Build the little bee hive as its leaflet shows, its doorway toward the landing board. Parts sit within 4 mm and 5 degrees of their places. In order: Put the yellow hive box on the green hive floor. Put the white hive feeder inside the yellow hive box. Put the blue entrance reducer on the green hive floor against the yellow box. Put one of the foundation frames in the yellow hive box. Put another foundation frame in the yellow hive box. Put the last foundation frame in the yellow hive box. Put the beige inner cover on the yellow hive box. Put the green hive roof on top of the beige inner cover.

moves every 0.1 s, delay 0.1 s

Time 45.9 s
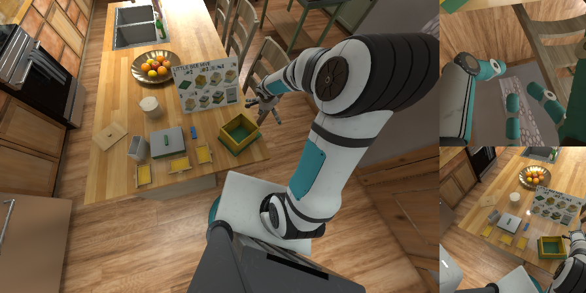C565 R563666389529588537558453566039t500473646i611464631m516522646r484522647l388464630e550539293

R441500501499483505500
R441500499499481505500
R441499498500478505500
R441499496502476504500
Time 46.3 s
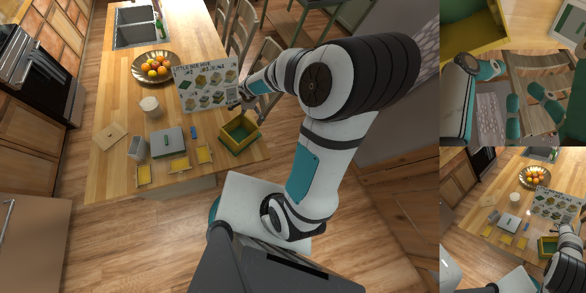C565 R535666390514590541542457580039t500473646i611464631m517523646r484522647l388464630e544539292

R441499494504474502500
R441499492505472500500
R441500491505472499500
R441500490505471497500
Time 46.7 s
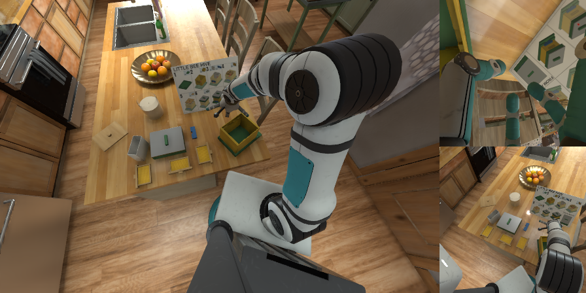C565 R508666388495588547509454588040t500473646i611464631m517523646r484522647l388464630e538539291

R441499488506470495500
R441499486506470494500
R441500484506471493500
R442499483505472491500
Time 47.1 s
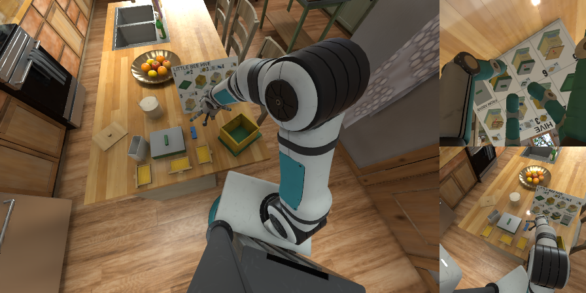C565 R481666383480585548467448579040t500473646i611464631m517523646r484522647l388464630e530540290

R442499482504473490500
R442499480503474490500
R443499478502476490500
R444499477499479491500
